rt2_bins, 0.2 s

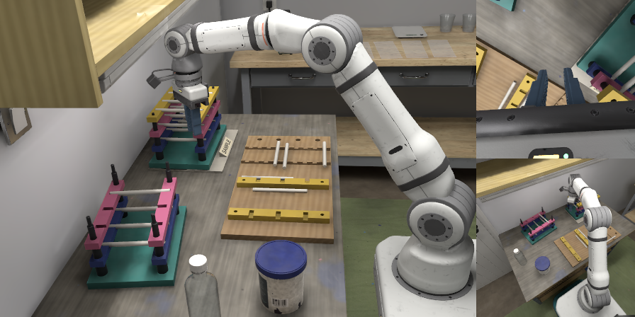R 620 -241 171, -2 3 -100, 63 -78 -4, 22. Base. Camera 307 855 706, 16 -86 -49, -99 -15 -6

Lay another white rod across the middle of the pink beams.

0 110 103 125 129 129 157 204 128 128 128
